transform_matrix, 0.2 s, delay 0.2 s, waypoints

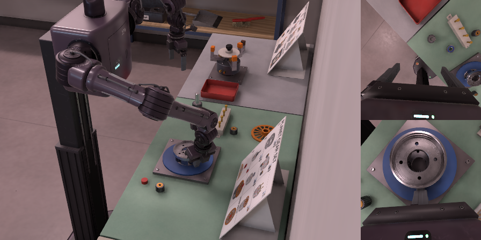R 419 12 40, -25 23 -94, 68 73 0, 0. L 205 423 251, 0 0 -100, 71 -71 0, 110. Base. Camera 829 -1369 1289, -26 77 -58, 95 31 -2
right matrix: -0.689 0.682 -0.248 0.419 0.640 0.732 0.233 0.012 0.340 0.002 -0.940 0.040; gripper: 0.000
left matrix: 0.708 0.707 -0.003 0.205 0.707 -0.708 -0.002 0.423 -0.003 -0.001 -1.000 0.251; gripper: 0.110
base: 0.000 0.000 0.000

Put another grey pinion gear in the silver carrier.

right matrix: -0.681 0.689 -0.249 0.438 0.648 0.725 0.234 -0.013 0.341 -0.002 -0.940 0.090; gripper: 0.040
left matrix: 0.707 0.707 0.000 0.205 0.707 -0.707 0.002 0.423 0.001 -0.001 -1.000 0.252
